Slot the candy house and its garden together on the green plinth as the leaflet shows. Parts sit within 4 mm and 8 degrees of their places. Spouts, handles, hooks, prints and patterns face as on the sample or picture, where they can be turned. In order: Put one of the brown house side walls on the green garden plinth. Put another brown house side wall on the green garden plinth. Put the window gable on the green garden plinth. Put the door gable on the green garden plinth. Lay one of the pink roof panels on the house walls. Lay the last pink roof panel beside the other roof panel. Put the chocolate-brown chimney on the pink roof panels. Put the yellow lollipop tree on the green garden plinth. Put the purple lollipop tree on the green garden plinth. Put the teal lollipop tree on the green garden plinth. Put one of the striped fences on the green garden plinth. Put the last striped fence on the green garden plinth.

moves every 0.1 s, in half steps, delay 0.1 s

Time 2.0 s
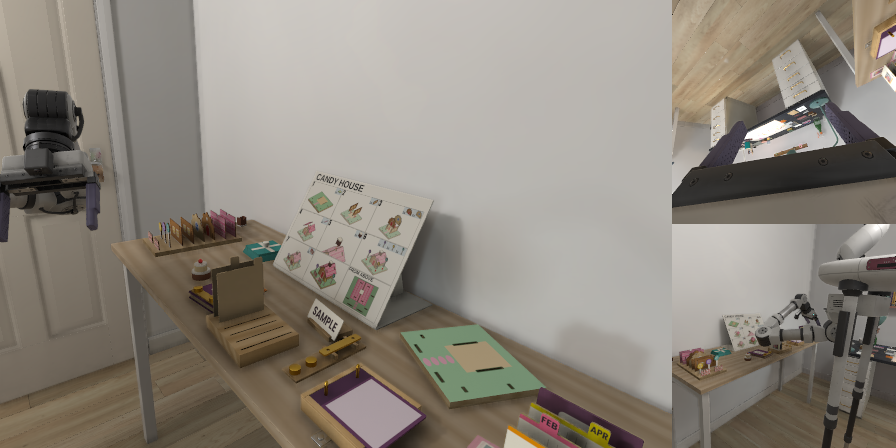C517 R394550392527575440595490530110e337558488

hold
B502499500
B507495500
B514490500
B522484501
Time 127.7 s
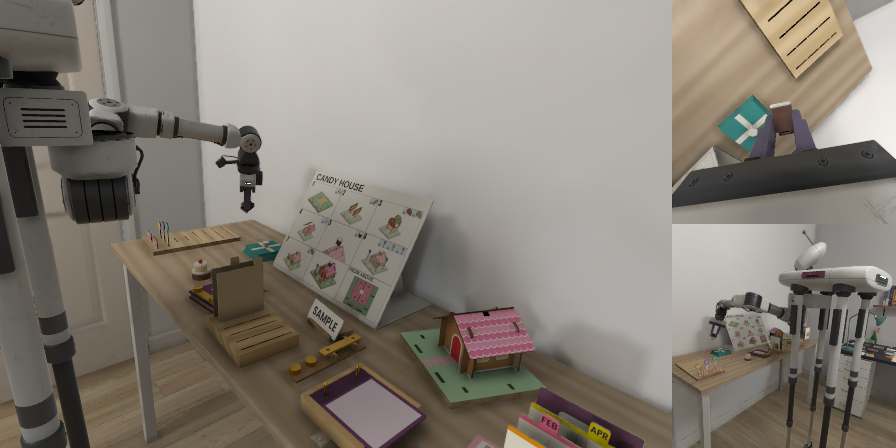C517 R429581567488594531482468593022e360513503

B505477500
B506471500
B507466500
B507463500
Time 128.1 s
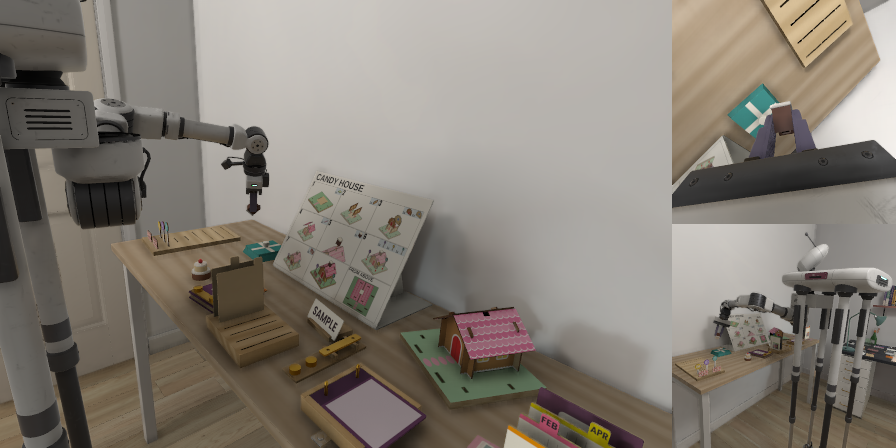C517 R438581558488594531482468593022e369513494

B508462500
B508462500
B507464500
B506467500
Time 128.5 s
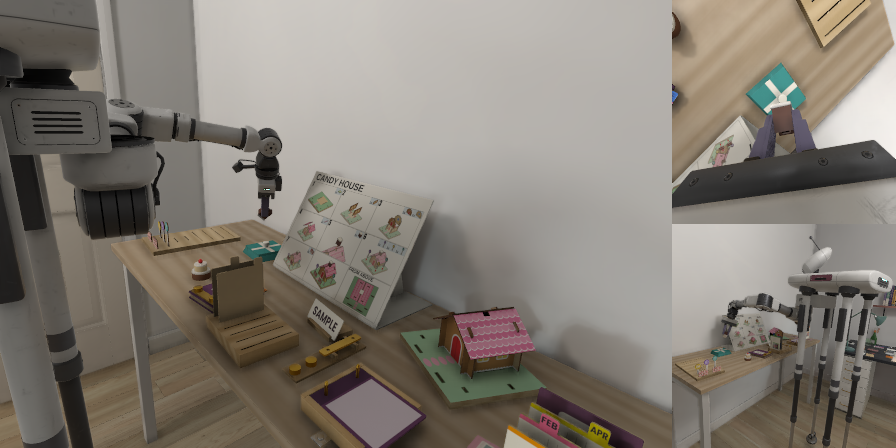C517 R449581545488594531482467593022e380513482

B505473500
B504479501
B503487500
B502494500
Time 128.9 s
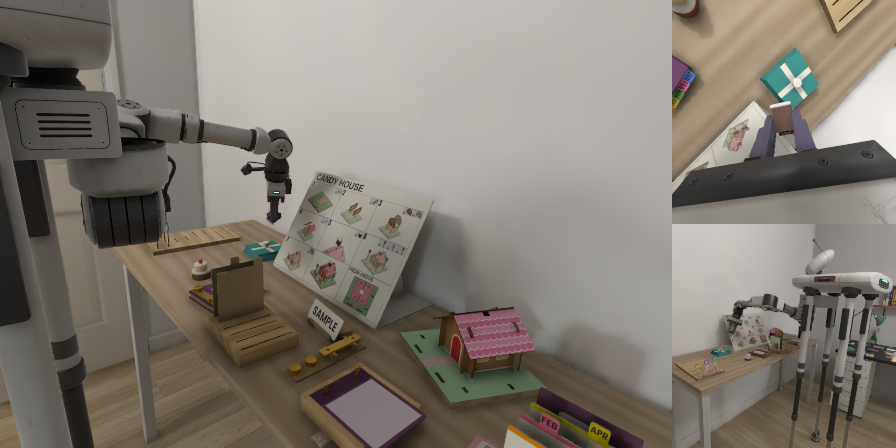C517 R456581538488594531482467593022e386513475

hold
hold
hold
hold
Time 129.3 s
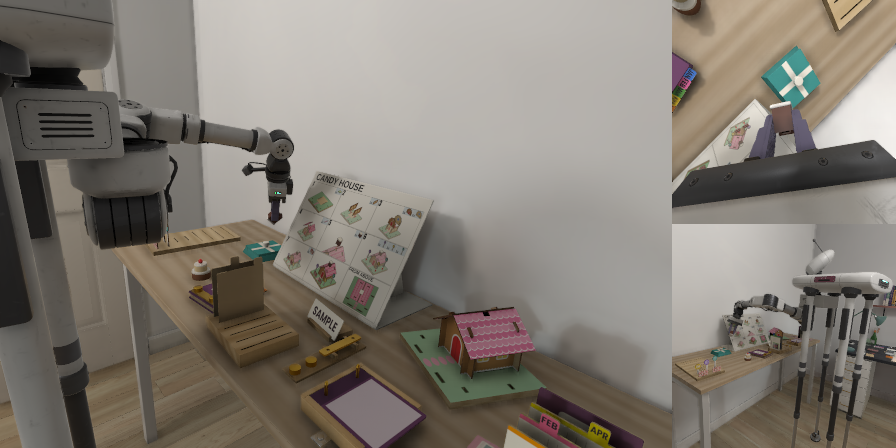C517 R456581538488594531482468593022e386513475

R507504477499504506500
R515510452498508513500
R523518431496512518500e518504509
R526524419493514523500e525518517
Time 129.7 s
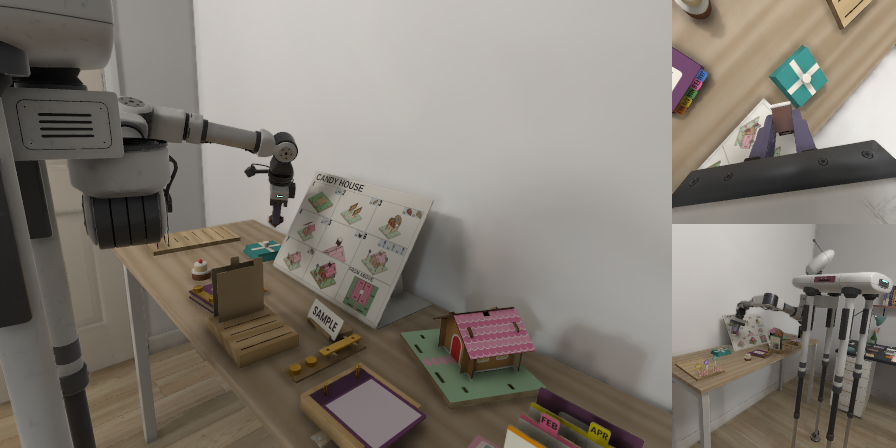C517 R459583529482594530490468594022e389513475

R527528413494516526500e538510518
R528528411495518529500e554496517
R525532412494518530500e563496517
R526534415492518530500e569502518
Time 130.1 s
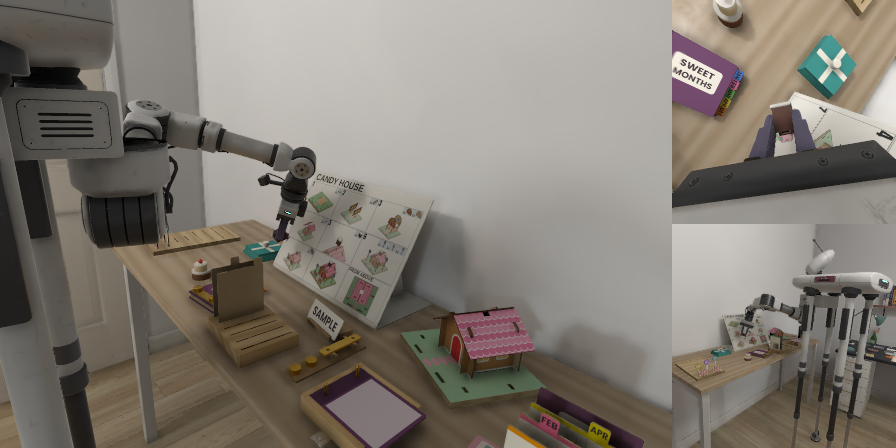C517 R465590510467590529508472596022e399513479

R526534419492520530500e575508519
R524534423494520530500e583508516
R521534426494518530500e589502510
R522534428492518530500
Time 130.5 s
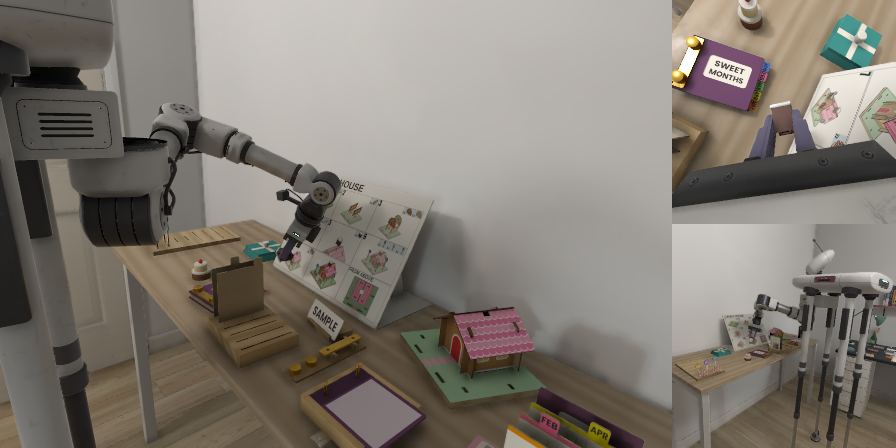C517 R470597493451582531527481594022e417514482

R522534433492518530500
R519536438494518530500
R517536448495518529500e589518495
R514534458495516524500e584506488
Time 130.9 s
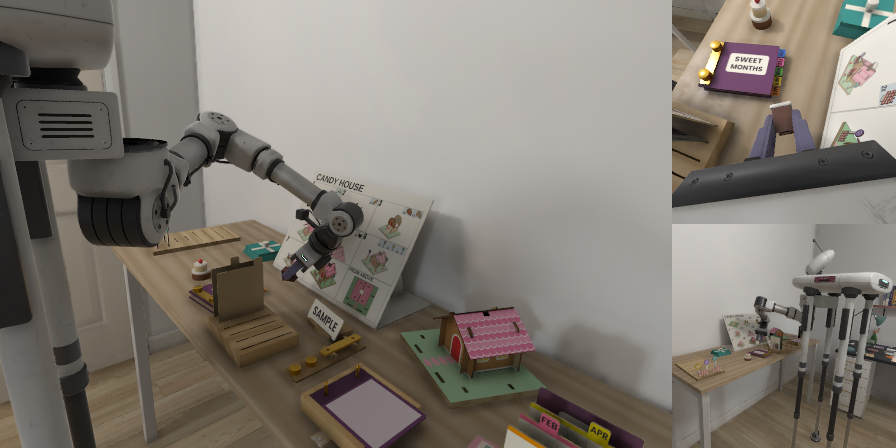C517 R475605480439571535543493590022e436519483

R508530470495512520500e570500485
R503526484495510515500e548502488
R503524495e524514496
R501522498e511518501
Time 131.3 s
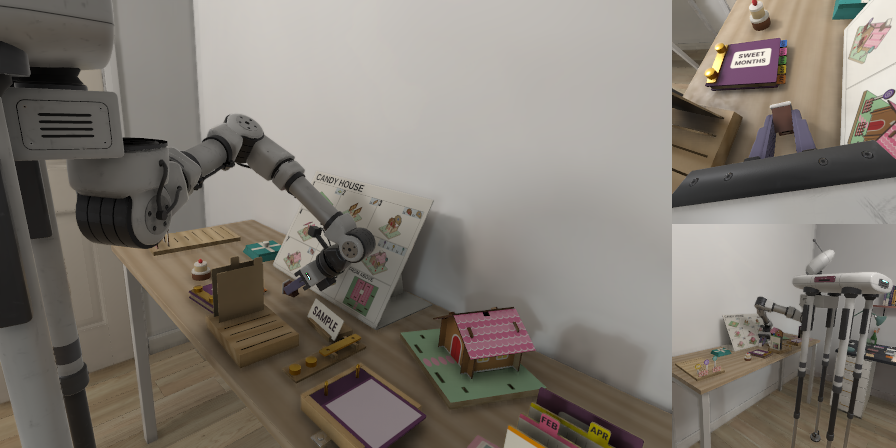C517 R476611476434565537550501587022e447521481

R500514500500500500500
R500506500
hold
hold
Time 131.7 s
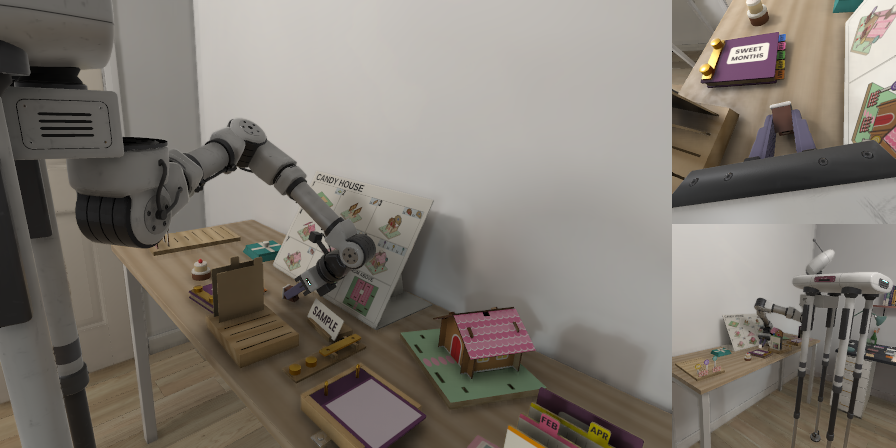C517 R476613476434565537550501587022e448522481

hold
hold
R499500502
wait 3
R499504502
R499510502502500501500
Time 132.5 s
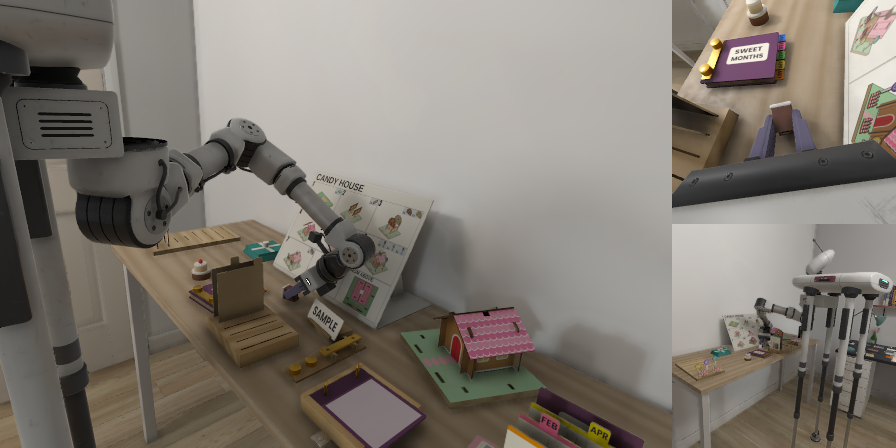C517 R476613476434565537550501587022e448522481

R499510502
R500506500
hold
hold
